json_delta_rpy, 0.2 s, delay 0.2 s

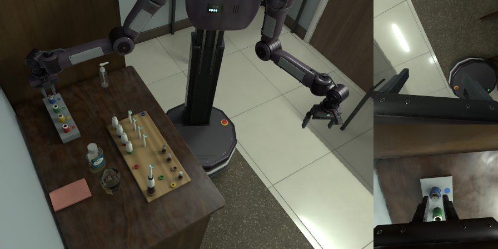R 197 -737 88, 0 0 -100, -49 87 0, 28. L 375 456 106, 0 0 -100, 0 -100 0, 110. Base. Camera 1217 -239 1256, -59 8 -80, 4 100 7

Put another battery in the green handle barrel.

{"right": {"position": {"x": 7.9, "y": 46.4, "z": 6.5}, "rotation": {"roll": -0.2, "pitch": 0.1, "yaw": 4.0}}}
